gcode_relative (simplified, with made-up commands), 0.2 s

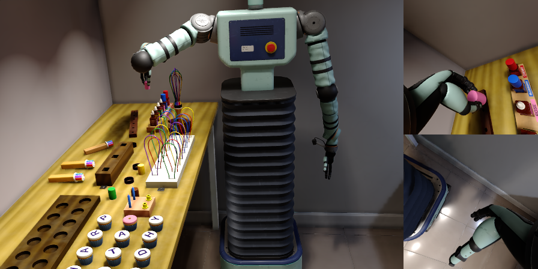R 58 -335 554, -68 24 -69, 64 -27 -72, 81, tips 13 -10 103, 18 89 104, 3 90 105. L 224 547 1008, -1 0 -100, -81 -59 1, 19, tips 13 -22 105, 20 -54 105, 6 -54 105. Base. Camera -1934 80 1588, 92 9 -37, 7 -100 -6

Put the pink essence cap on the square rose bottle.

T1 G91 G1 X-2.1 Y-0.1 Z0.1 A0.0 B-0.2 C0.0 S80.6
T2 G91 G1 X-3.4 Y0.0 Z0.8 A0.0 B-0.1 C0.0 S3.5
M100 (base) -1.0 0.0 0.1
